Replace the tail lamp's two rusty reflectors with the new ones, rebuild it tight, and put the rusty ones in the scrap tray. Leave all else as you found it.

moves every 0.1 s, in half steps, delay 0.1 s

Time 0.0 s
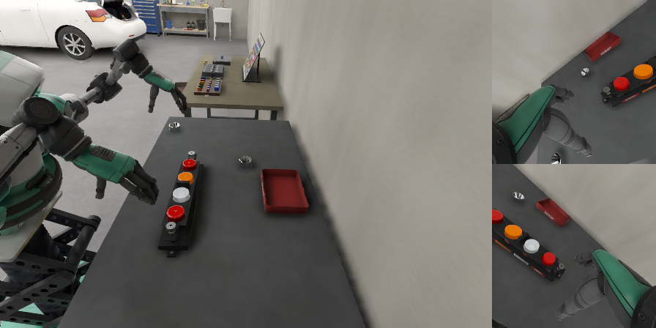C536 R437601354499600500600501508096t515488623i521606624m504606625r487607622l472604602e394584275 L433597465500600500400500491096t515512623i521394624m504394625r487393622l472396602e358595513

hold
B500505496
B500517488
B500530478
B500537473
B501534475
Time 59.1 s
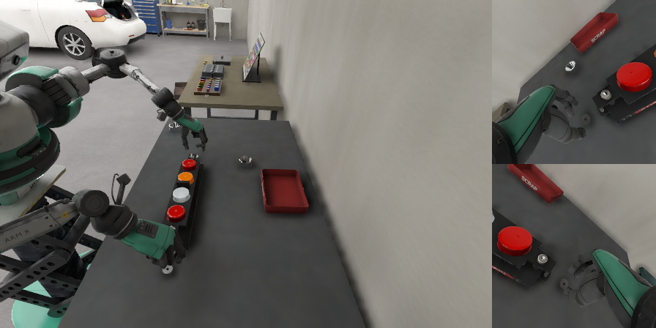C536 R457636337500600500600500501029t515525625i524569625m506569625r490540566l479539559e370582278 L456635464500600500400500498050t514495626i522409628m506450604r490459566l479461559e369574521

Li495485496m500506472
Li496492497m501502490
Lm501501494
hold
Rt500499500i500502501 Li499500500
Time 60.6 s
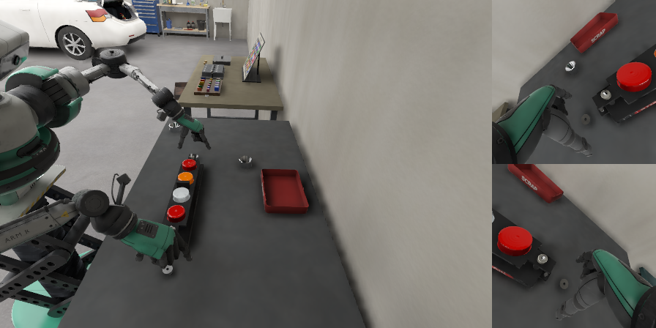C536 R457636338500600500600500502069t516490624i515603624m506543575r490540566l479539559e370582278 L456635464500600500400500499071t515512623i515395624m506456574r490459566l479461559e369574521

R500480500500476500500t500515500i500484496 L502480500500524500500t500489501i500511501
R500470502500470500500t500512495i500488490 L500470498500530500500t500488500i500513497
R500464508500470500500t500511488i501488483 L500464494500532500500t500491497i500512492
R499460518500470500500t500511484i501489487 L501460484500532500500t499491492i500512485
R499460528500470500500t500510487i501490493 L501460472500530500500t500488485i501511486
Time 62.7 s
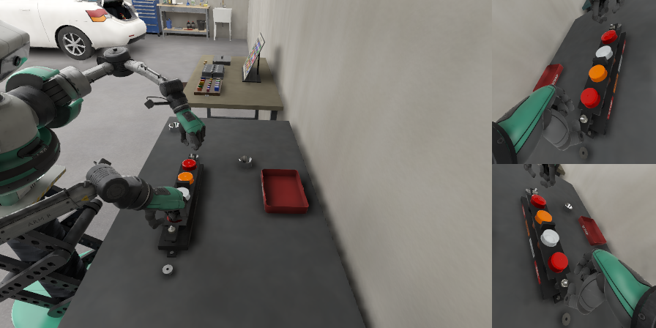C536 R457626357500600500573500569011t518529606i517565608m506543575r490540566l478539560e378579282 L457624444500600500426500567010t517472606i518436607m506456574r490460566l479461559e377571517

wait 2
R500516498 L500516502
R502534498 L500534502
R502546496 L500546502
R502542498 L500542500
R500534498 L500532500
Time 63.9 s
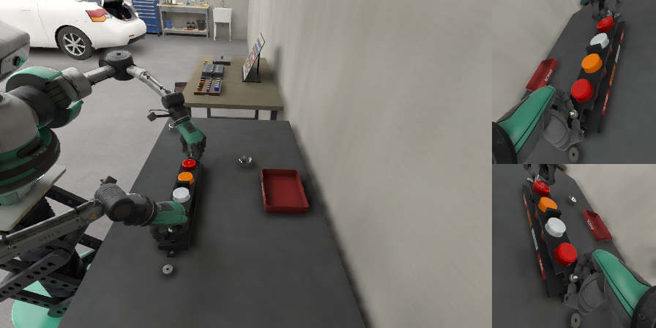C536 R457638356500600500573499569010t518529606i518565607m506543575r490540566l478539560e379583282 L457636444500600500426500567010t517471606i518435607m506456574r490460566l479461559e378574517

Li500500501
Rt500503500i500498500 Lt500498500i500502501
Rt500505500i501495500 Lt500495500i500504501
Li500504501
Ri500496500 Li500504501
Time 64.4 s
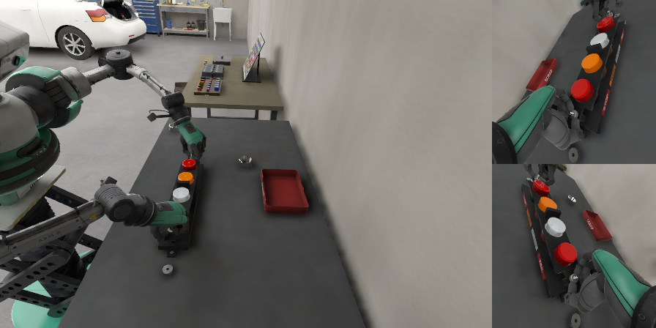C536 R457638356501600501573499568006t518532606i518562607m506543575r490540566l478539560e379583282 L457636444500600500426500567006t517468606i518437607m506457574r490460566l479461559e378573517

Rt500499500i500499500m500500499r500500499 Lt500502500i500501500
Rt500500499m500500497r500500497l501500498 Lt500501499i500501499m500500498r500499498l500500499
Lm500500497r500500497l500500497
Rt500502500i500498500m500500497r500500497l501500497 Lt500498499i500502500m500500497r500500497
Rt500502500m500500497r500500497 Lm500500497r500500497
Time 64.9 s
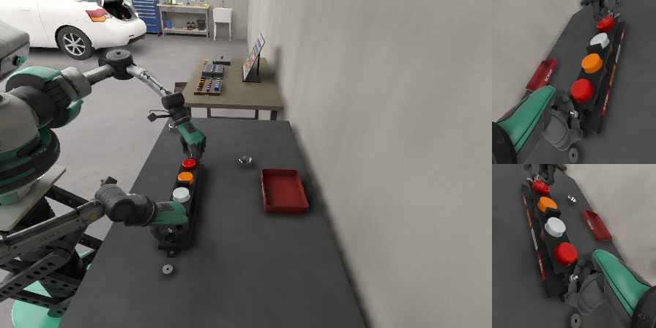C536 R457638356501600501573499569006t518532606i518561607m506543572r490540564l479539558e379583282 L457636444500600500426500567006t517468606i518438607m506456571r490460564l479461557e378573517

Lm500500497l500499498
Rm500500498r500501498l500501498 Lr500499498
Li500502500
R498502500i500498500 L500502502i500502500
R498498500 L498498502
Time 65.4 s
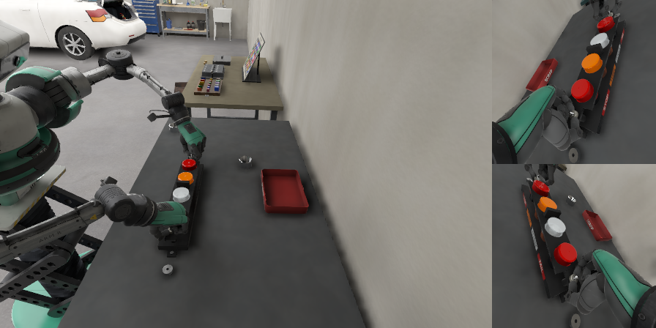C536 R457638357501600501573499569004t518533606i518560607m506543569r490541561l479540555e379583282 L457636444500600500426500567005t517467606i518439607m506456568r490459561l478460555e378573517

R498492500 L500492502
R498482500t500501499 L500484502
R500474500t500502499i500497498 L500476500
R498472500 L498472500t501499500i501503499
R498472500 L498470500t501499500
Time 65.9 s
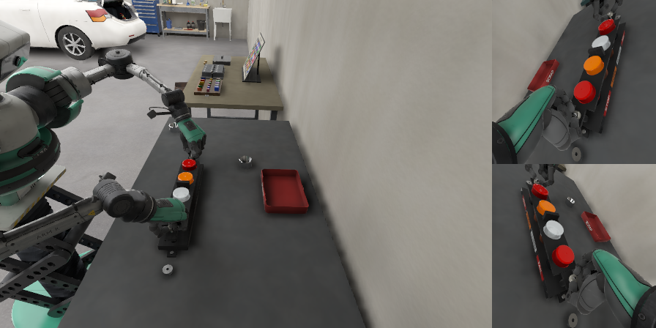C536 R457634356500600500573499569005t518533606i518561608m506543569r490541561l479540555e378582282 L457632445500600500426500567003t517467605i518440607m506457568r490459561l478460555e377572517

R500468500 L500468500t500498500i500502499
R501466482500506500500 L499466518500492500500t500499501i500501501m500500506r500501505l501501505
R500470450500520500500e471486485 L498468548500480500500t500496501i500504501
R498478420500532500500 L498476580500468500500l500501504
R499488400500538500500 L497488600500462500500i501505500
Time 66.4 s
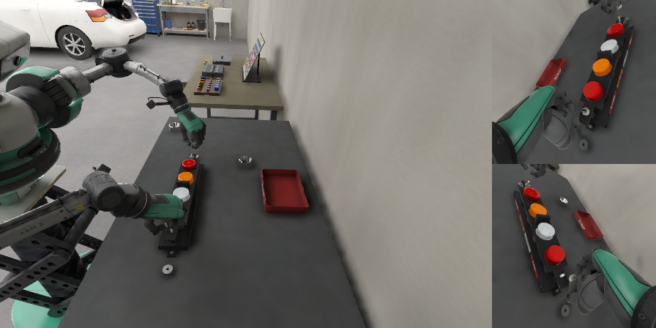C536 R457626348501600500581499559005t518533606i518561608m506543569r490541561l479540555e373579279 L457624453500600500418500558000t518463607i519444608m506457574r490460566l479461560e371572520

R499502396500538502500 L497502606500460500500t500498500i501505500
R501506430500526502500 L499506570502474500500t499498500
R501504472 L499504528502490500500t500497500
Lt500496500
R500500502498500500500 Lt500499499i500502499
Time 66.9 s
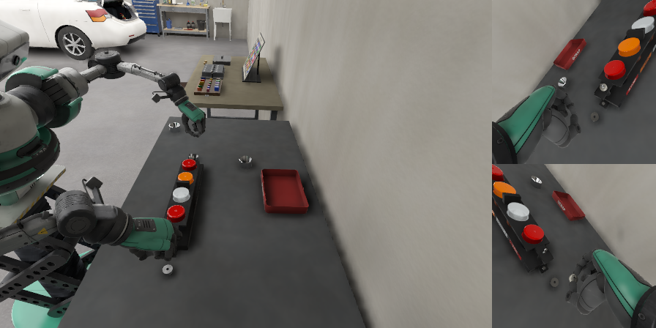C536 R457627333500600501590500544005t518533606i518561608m506543569r490541561l479540555e365581276 L456625468500600500409500542000t518460607i519448609m506457574r490460566l479461560e363576524

L500498498t500498498i500503498m500500498r500499498l500500498
Lm500500497r500500497l501500497
Lm500500497
L500500500m500500497r500500497l501499498
Lm500500497l500499498
hold
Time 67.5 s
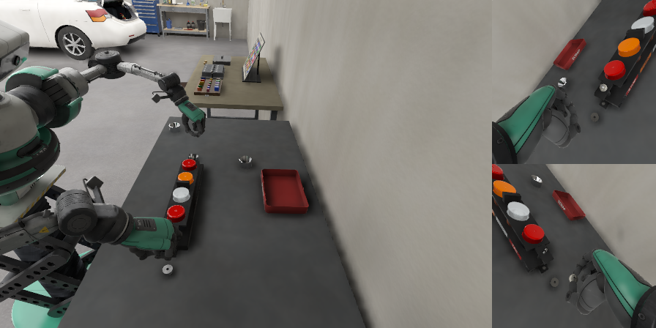C536 R457627334500600500590500543005t518533606i518561608m506543569r490541561l479540555e365581276 L456625467500600500409500542000t517460606i519449608m506456569r490460561l479460556e363576524

Lr499499499
Lm500500499
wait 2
R499504476500512500500 L499492478500512500500
R500514454500524500500 L500486452500522500500t500503500i500497500m500500502r500500501l500500501
R501546446500532500500 L500486418500528500500t500508500i499489500r500500502l500500502
R500580456500532500500 L501494400500530500500t500510500i498487500m500500502
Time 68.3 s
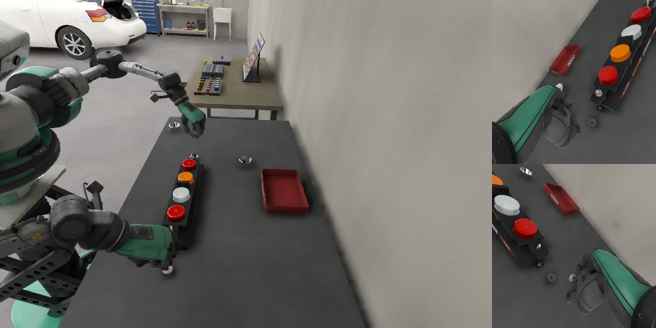C536 R457630327500600500595500531005t518533606i518561608m506543569r490541561l479540555e362582275 L456623459500600500415500552000t517463606i519445608m506456570r490459562l478460556e368574522

R499600474500532500500 L500504406500530500500m500500502r500500502l500500502e551478470
R500598492500530500500 L501510430500528500500i499495500m500500502r500500502l500500502
R500576502500530498500 L500508464m500500502r500500502
R500550504500530498500 L499504488498506500500m500500502r500500502
R500522502500520498500 Lm500500502l501501501
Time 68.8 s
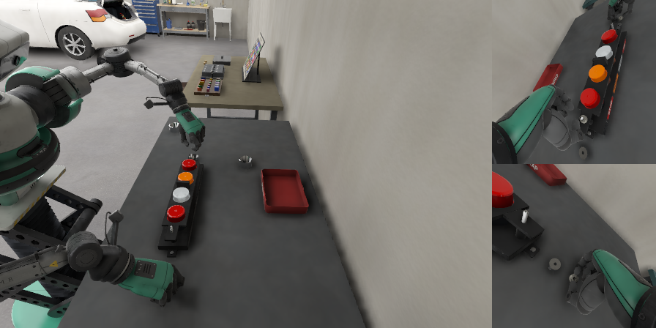C536 R457651324500600500600500504005t518533606i518561608m506543569r490541561l479540555e363586275 L456625444500600500426500567010t517471606i517435608m507456573r490459565l478460559e377571517

R500506500 Lr500501501
hold
hold
R500500500
hold
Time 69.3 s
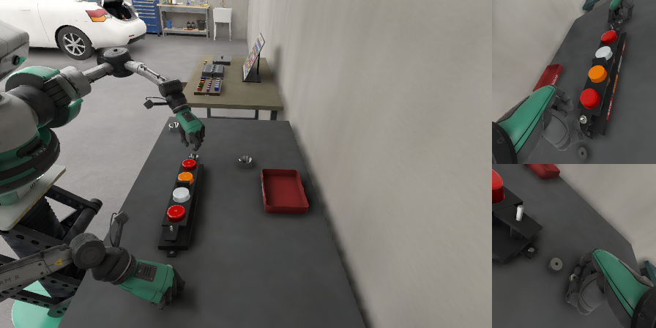C536 R457652324500600500600500501005t518533606i518561608m506543569r490541561l479540555e364586275 L456624444500600500426500567010t517471606i517435608m507457574r490460566l479461560e377571517

hold
L502516504
L502534504
L502544504
L502542502
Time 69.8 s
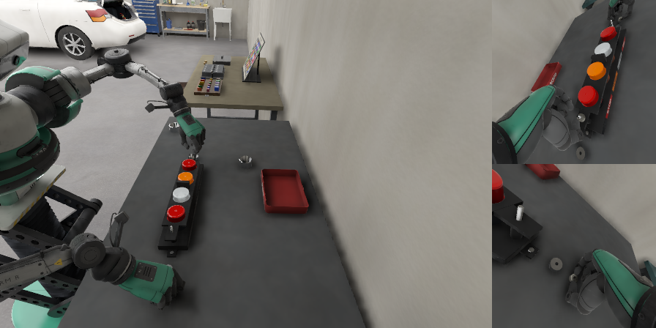C536 R457652324500600500600500501005t518533606i518561608m506543569r490541561l479540555e364587275 L456630444500600500426500567010t517471606i517435608m507457574r490460566l479461560e377573517

L500532502
L498524500
L498516500
L500514500
hold
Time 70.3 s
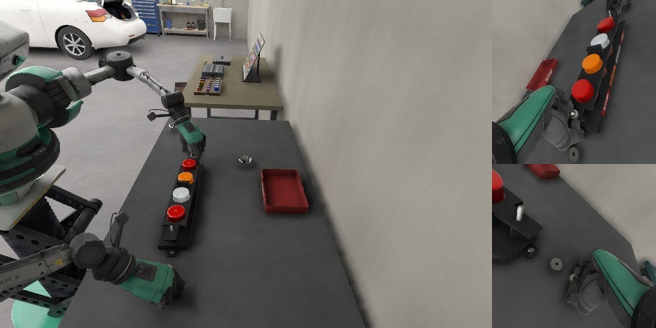C536 R457652324500600500600500501005t518533606i518561608m506543569r490541561l479540555e364586275 L457636445500600500426500567010t517471606i517435608m507457574r490460566l479461560e378575517

hold
Lt500498500i500502501
Lt500495500i500504501
hold
Li500505500
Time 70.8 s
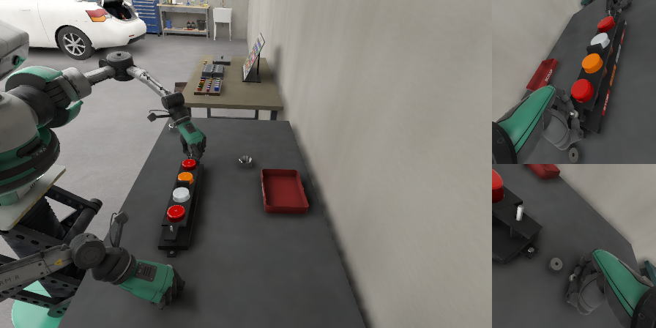C536 R457652324500600500600500501005t518533606i518561608m506543569r490541561l479540555e364586275 L457636444500600500426500567005t517468606i518438608m507457574r490460566l479461560e378575517

L498504502t500501499i500501499
Lt500500499i500502499m500500498r500499498l500500498
Li500501499m500500497r500500497
Li500502500m500500497l501500497
Lm500500497r500500497
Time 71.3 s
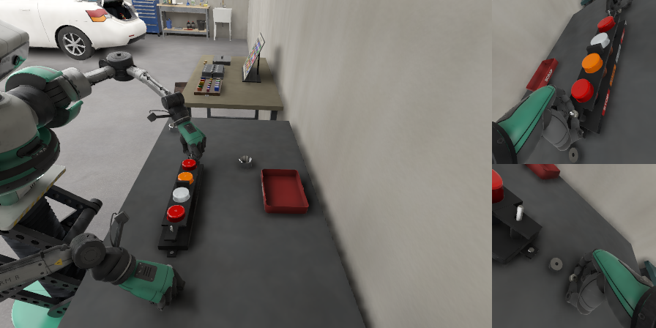C536 R457652324500600500600500501005t518533606i518561608m506543569r490541561l479540555e364586275 L457636445500600500426500567006t517468606i518438607m507456571r490460563l479461557e378575517

Ll500499498
Lt500499500m500500498r500499498
Ll500499499
L498502502
L498498502
L500492502
L500484500t501499499
L500476500
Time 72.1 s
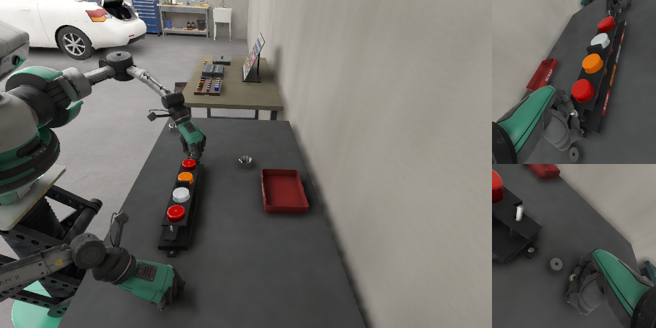C536 R457652324500600500600500501005t518533606i518561607m506543569r490541561l479540555e364587275 L457635445500600500426500567005t517467606i518438608m507456568r490459561l479460555e378575517

L498472500t500499500i500503499
L498470500t500499500
L500466500e496486502
L501468518500494500500t500499501i500501501m500500506r500501505l500501504e486488507
L500470548500480500500t500496501i501504501e467496516
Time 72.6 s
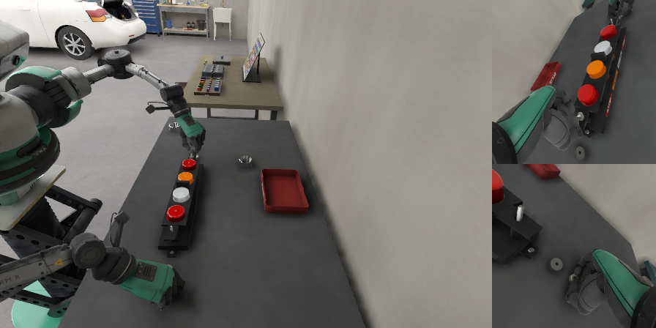C536 R457652324500600500600500501005t518533606i518561607m506543569r490541561l479540555e364586275 L457627446500600500425500566002t518466606i518441607m507457570r490459562l479460556e376572518

L498476580500468500500e451504526
L495488602500462500500i501505500
L497500608500460500500t500498500i500505500
L499506574500472500500t500498500
Lt500498500i500503500
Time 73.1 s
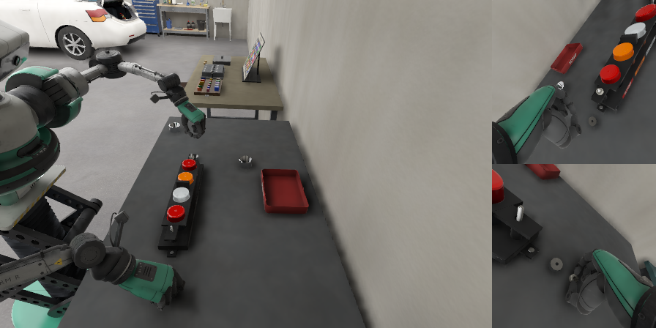C536 R457652324500600500600500501005t518533606i518561607m506543569r490541561l479540555e364587275 L456625468501600499409501542000t518462607i519448608m507457574r490460566l478461559e363576524

L500500502t500496500
Lt500495499
Lt500498498i501503498m500500499r500500499
Lt500498498m500500497r500500498l501500498
Lr500500497
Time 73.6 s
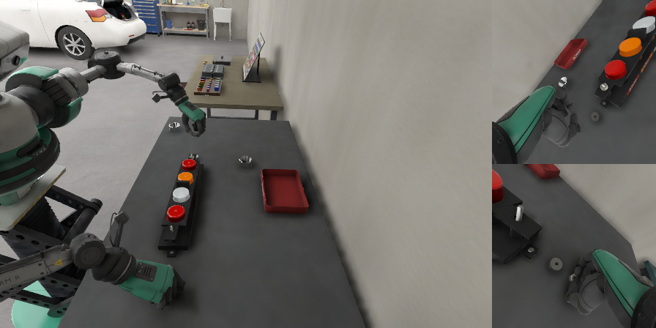C536 R457652324500600500600500501005t518533606i518561607m506543569r490541561l479540555e364587275 L456625468500600500409501541000t518460606i520449608m507456573r490460565l479461559e363576524

Lm500500497r500500497l501500497
Lm500500497
Lr500499498l500499498
Lm500500498
hold
Lr500499499
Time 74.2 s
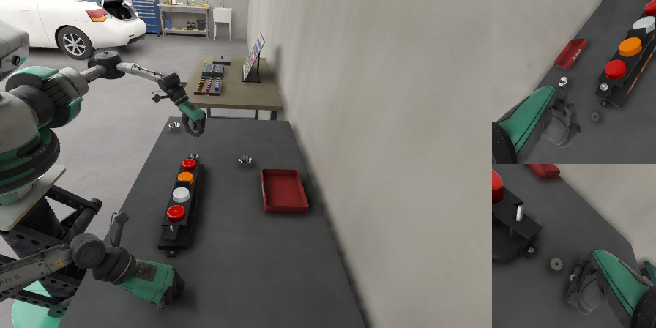C536 R457652324500600500600500501005t518533606i518561607m506543569r490541561l479540555e364587275 L456625468500600500409501541000t518460606i520449608m507456568r490459561l479460555e363576524

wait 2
L499492478500512500500
L500486452500522500500t500502499i500497499m500500501r500500501l500500501
L502486416500530500500t500508501i499490500m500500504r500501503l500501503
L501496398500530500500t500511501i498487500m499500506r500501505l500502503
L498504404500530500500t500509502r500501503l501501503e551480470
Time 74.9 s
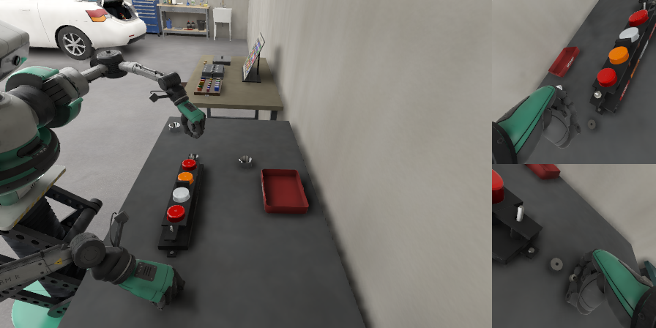C536 R457652324500600500600500501005t518533606i518561607m506543569r490541561l479540555e364587275 L456623456500600500416500555000t518464606i519443607m507457571r490459563l478460557e371573521

L499510428500528500500t500505500r500500502l500500502
L500506462500518500500
hold
hold
hold
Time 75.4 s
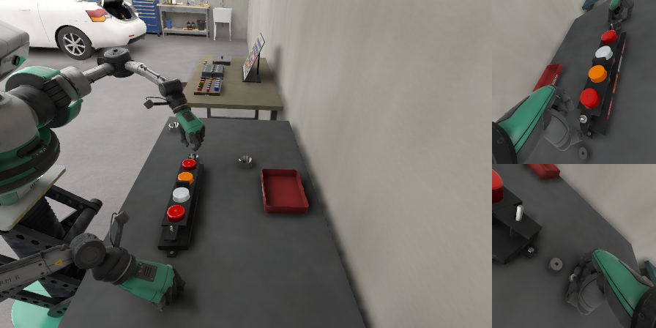C536 R457652324500600500600500501005t518533606i518561607m506543569r490541561l479540555e364587275 L456624444500600500426500567010t517471607i518435608m506456574r490460566l478461560e377571517

L500500500
hold
hold
hold
L500516502
L502534502
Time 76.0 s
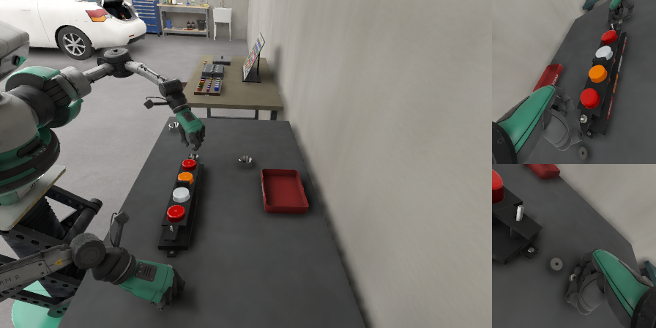C536 R457652324500600500600500501005t518533606i518561607m506543569r490541561l479540555e364587275 L456624444500600500426500567010t517471607i518435608m506456574r490460566l478461560e377572517

L502544502
L502542502
L500534500
L500524500
L500516500
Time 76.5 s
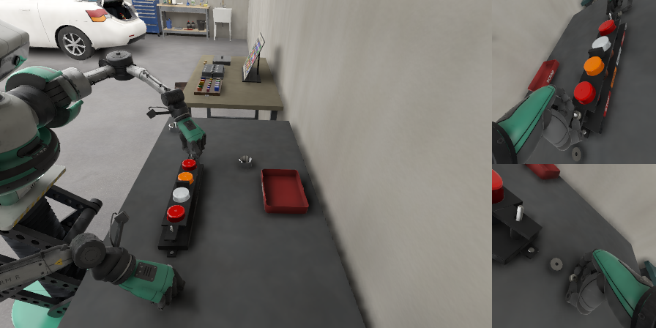C536 R457652324500600500600500501005t518533606i518561607m506543569r490541561l479540555e364587275 L457634444500600500426500567010t517471607i518435608m506456574r490460566l478461560e378575517

L500512500
L500508500
hold
hold
Lt500497500i500502501
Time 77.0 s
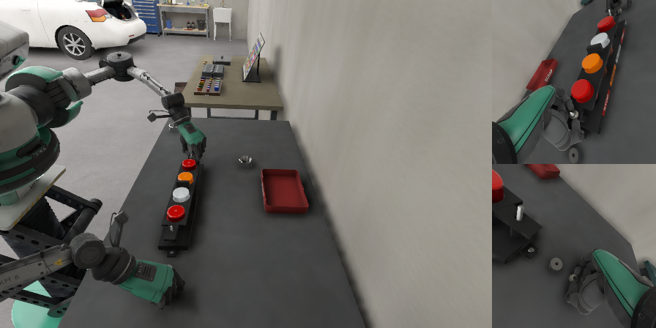C536 R457652324501600500600499501005t518533606i518561607m506543569r490541561l479540555e364587275 L457636444500600500426500567010t517471606i518436607m506456574r490460566l478461560e378575517

Lt500495500i500504501
hold
Li500505500
Lt500501499i500501499
Lt500500499i500501499m500500497r500500498l501500498
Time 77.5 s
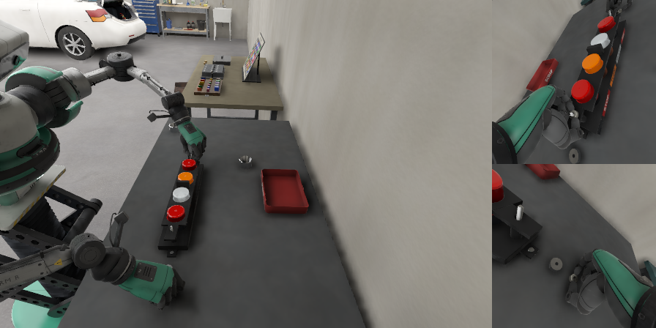C536 R457652324500600500600500501005t518533606i518561607m506543569r490541561l479540555e364587275 L457636444501600500426501567005t517468607i518438608m506457574r490460566l478461560e378575517

Lt500499499i500502499r500500497
Lm501500497l501500497
Lm500500497r500500497
hold
Lm500500498r499499498l500499499
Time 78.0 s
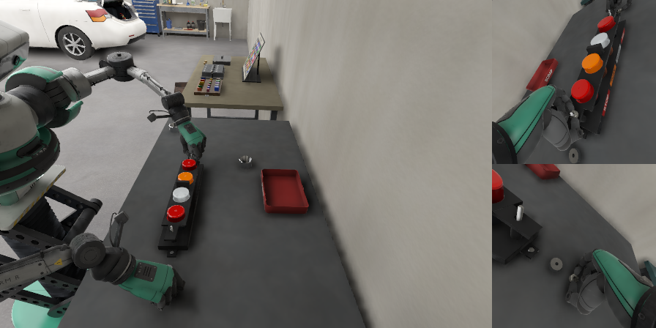C536 R457652324500600500600500501005t518533606i518561607m506543569r490541561l479540555e364587275 L457636444500600500426500567006t517468606i518439607m506456569r490459561l479461556e378575517

hold
L498502500
L500498500
L500492500
L500484500
L500476500e498488500
L500472500e496484500
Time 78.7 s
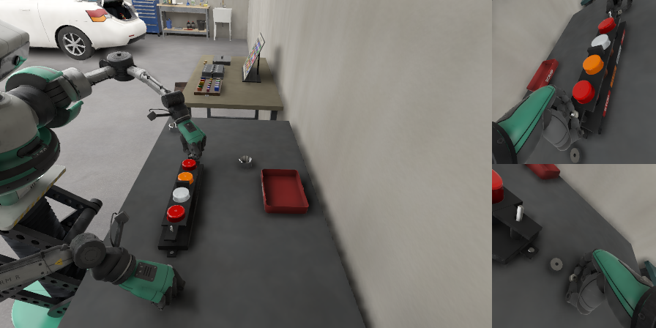C536 R457652324500600500600500501005t518533606i518561607m506543569r490541561l479540555e364587275 L457634444500600500426500567005t517468606i518439607m506457569r490459561l479460556e378574517

L500470500
L500466500
L499468518500494500500
L498468550500480500500
L498478582500468500500
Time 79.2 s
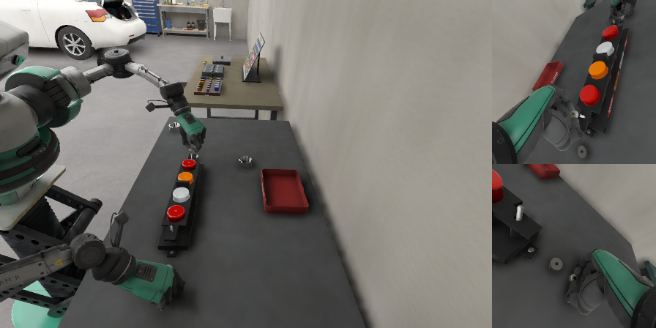C536 R457652324500600500600500501005t518533606i518561607m506543569r490541561l479540555e364586275 L457626448500600500422500563005t517468606i518439607m506457569r490459561l479460556e374572519

L497490600500462500500
L497502608500460500500
L497512608500460502500
L496536590500460502500
L497572558502460500500
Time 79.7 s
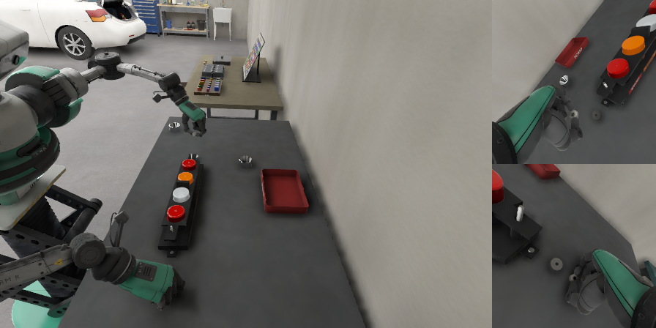C536 R457652324500600500600500501005t518533606i518561607m506543569r490541561l479540555e364586275 L456627474500600499405500533005t517468606i518439607m506457569r490459561l479460556e360578525

L497596526502460500500e500514502
L500602506502460500500e514506497
L500586498500464500500
L500562498500474500500
L498534500500486498500
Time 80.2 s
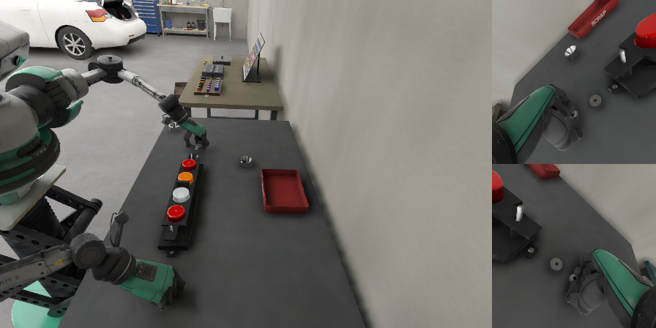C536 R457652324500600500600500501005t518533606i518561607m506543569r490541561l479540555e364587275 L456649477500600499400500502005t517468606i518439607m506457569r490459561l479460556e363581525

L498512500502494498500
hold
L500500498
hold
Rt500501500 Ll500500499
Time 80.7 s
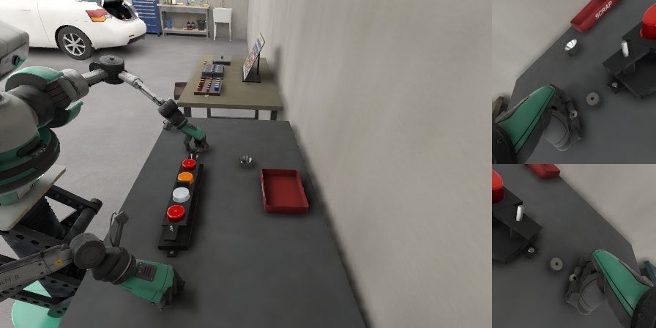C536 R457652324500600500600500501005t518533606i518561607m506543569r490541561l479540555e364587275 L456651477500600500400500499005t517468606i518439607m506457569r490459561l479460556e364581524

Ri500499500 Li500501500l500500499
Rt500499500i500501500 Lt500501500i500499500l500500501
Rt500499500 Lt500502500i500498500l500500501
Rt500498500i500502500 Lt500503500i500497500
Rt500497500i500503500
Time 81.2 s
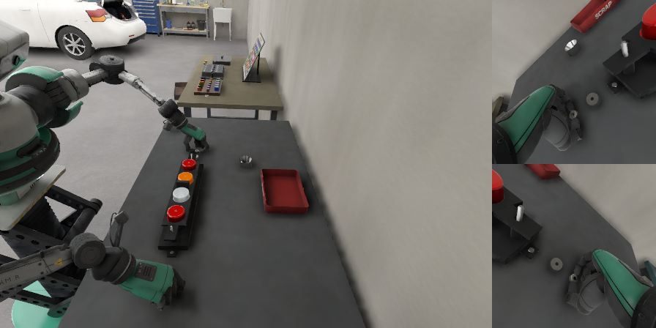C536 R457652324500600500600500501007t517531606i518562608m506543569r490541561l479540555e364587275 L456651477500600500400500499008t517470606i518437607m506457569r490459561l478460556e364581524

Rt500497500 Lt500502500
Li499498500
R500494500i499502500 L500496500
R500474500 L500476500
R500450500i500501500m500500501r500500501l500500501 L500450500m500500501r500500501
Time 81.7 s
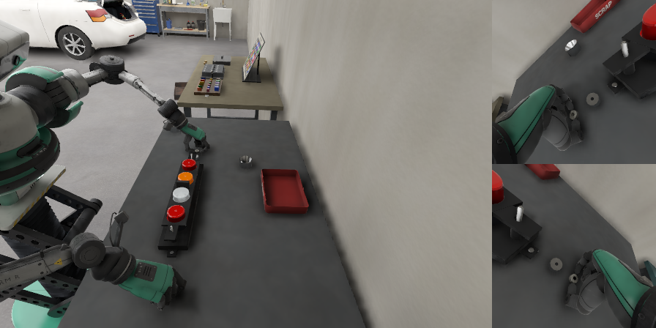C536 R457651324500600500600500501012t518528606i517566608m506543569r490541561l479540555e364586275 L456649477500600500400500499011t517472606i517435607m506457569r490459561l478460556e363581525

R498434500m500500503r500500502l500499502 L500434500m500500503r500500502l501500501
R498434500i500499500m500500504r500499504l500499503 L500432500m500500504r500501503l501501503
R498456500m500500504 L500456502m500500504r500501503
R500482500l500500502 L500482500r500501503
Rr500500502l500500502 Ll500500501
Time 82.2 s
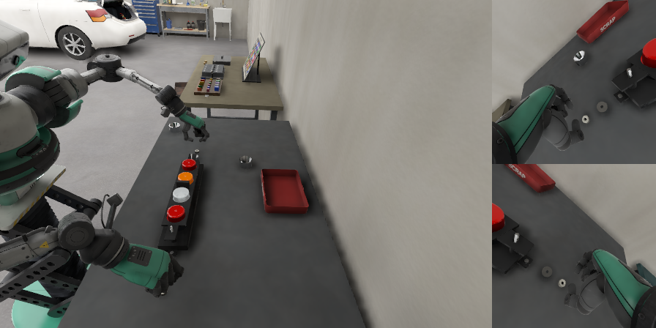C536 R457639324501600500600499501011t518528606i517566608m506543573r490540565l479539558e362584275 L456637477500600500400500499011t517472606i517434607m506457573r490460564l479461559e361580525

Lm500500501
hold
Rt500499501i500501502
Rt500493509i498509511 Lr500500501
Rt501479517i497524517m500500501
Rt500468516i498532513
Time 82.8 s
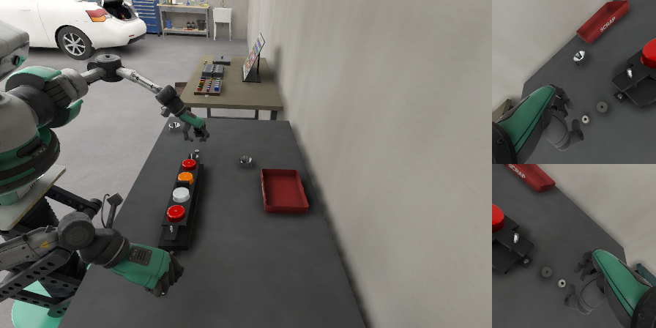C536 R457638324500600500600500501025t518520616i515576620m506543574r490540566l479539560e362584275 L456637477500600500400500499011t517472606i517434607m506457574r490460566l478461559e361580525

Rt498468508i500526505
Rt497480501i501516499
Rt498491498
Rt499497499
hold
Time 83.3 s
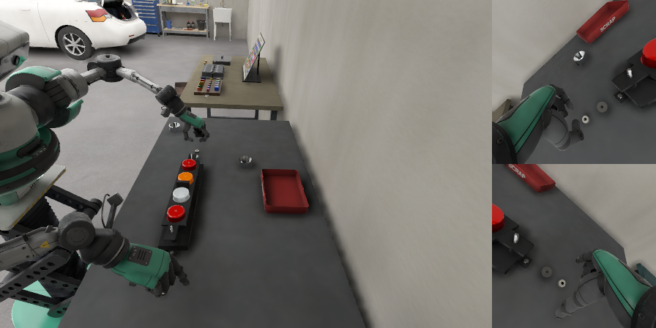C536 R457639324500600500600500501071t515488623i515605624m506543574r490540566l479539560e362584275 L456637477500600500400500499011t517472606i517434607m506457574r490460566l478461559e361580525

Lt500500501i500499502
Lt501506508i499492510m499499510
Lt501519517i500479517m498488533
Lt501532516i503467514m499466546
Lt499532509i504470506m500445538
Lt497522501i506483501m502453519
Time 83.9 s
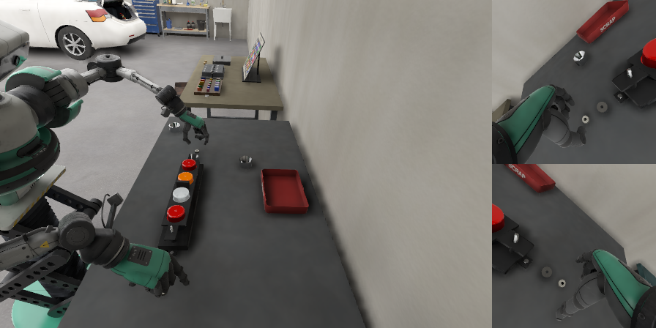C536 R457639324500600500600500501072t515488623i515605624m506543574r490540566l479539560e362584275 L456637477500600500400500499060t519496624i518406625m504437615r490460566l478461559e361580525

Lt497510498i505494499m502469504
Li503499500m501486500
hold
R500494500t500503501i500491502 L500494500t499493501i500503500m500504500
R500476500t500509502i500486502 L500472500t500487502i500509501m500512500
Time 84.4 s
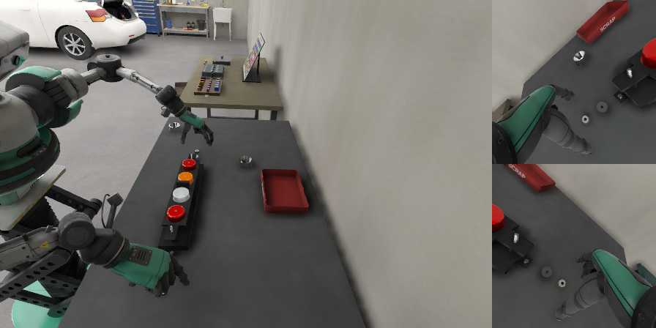C536 R457639324500600500600500501071t515488623i515605624m506543574r490540566l479539560e362584275 L456637477500600500400500499096t515511623i524395625m507394625r490460566l478461559e361579525

R500452506t500511501i500484501 L500442500t500484501i500513500
R497428522t500511501i500489500e502494498 L498412500t500487500i500512500m500511500e494478500
R496418544t500510500i500490500e526478509 L494398498t500490500i500511500m500512500
R497432570t500511500i500495500 L484412495t500496500i500503500m500504500r500500499
R500454592t500510500i500496500 L476442493t500494500i500504500m500504500r500499498l501500498
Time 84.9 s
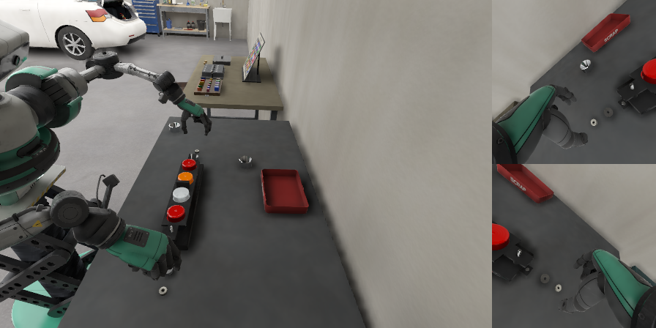C536 R457624329501600500600499501046t515503625i515584626m506543574r490540566l479539560e367580277 L455619477501600500400501499064t515492624i523413626m506413626r490460566l478461559e360575525

R499480606t499500500i500498500 L482474495t500498500i500503500m500503500r500499500l501500500
R499492608t500501500i500494500m500500497r500500498l500500498 L494490498t500497500i500502500m500503500r500499500
R499500610t500502500i500499500m500501500r499500500l501500500e572482545 Lt500496500i500502500m500503500r500500498l500500499
R497500610t500502500e572476553 Lt500501500m500501500r500500501l500500501
R497498608t500503500m500500501r500500501l500500501
